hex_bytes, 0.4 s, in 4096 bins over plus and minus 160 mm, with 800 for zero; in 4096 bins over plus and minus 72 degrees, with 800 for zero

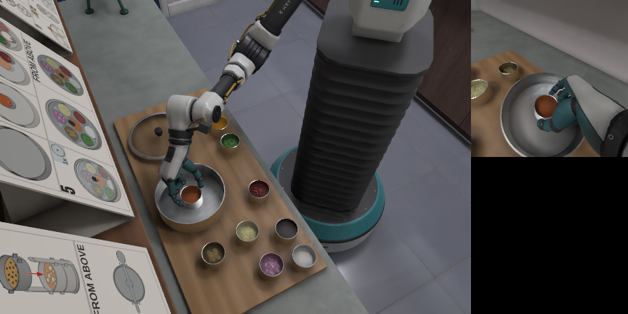R -140 833 496, 35 88 -31, -67 0 -75, 40, tips 15 8 125, 15 83 126, 6 44 65, -10 42 57, -22 41 52. Base. Camera 886, -2 80 59, 100 2 0

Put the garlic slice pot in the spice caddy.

A6E7C46BF8237647BC96F8008008008008008008007FA8418027F48307FE7FC822800800800
